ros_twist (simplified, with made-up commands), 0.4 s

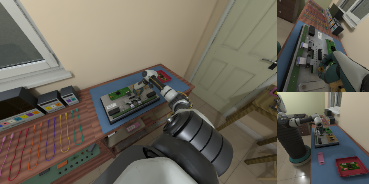R 446 -472 92, 0 0 -100, 66 75 0, 14, tips 15 32 124, 24 61 125, 6 62 125, -10 40 63, -21 39 57. Base. Head -46 46. Camera 51 -64 713, 48 -50 -72, -72 -70 0

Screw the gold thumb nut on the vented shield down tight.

twist: {linear: {x: -0.002, y: 0.002, z: -0.001}, angular: {x: 0.00, y: 0.01, z: -0.98}}
gripper: {position: 0.000}
thumb: {thumb_x: 0.001, thumb_y: -0.025, thumb_z: 0.008}
index: {index_x: 0.002, index_y: 0.010, index_z: 0.004}
middle: {middle_x: 0.001, middle_y: 0.013, middle_z: 0.006}
ring: {ring_x: 0.000, ring_y: 0.002, ring_z: -0.006}
little: {little_x: -0.001, little_y: 0.003, little_z: -0.004}
cmd_vel: {linear: {x: 0.000, y: 0.000}, angular: {z: 0.000}}
head: {pan: 0.00, tilt: 0.00}
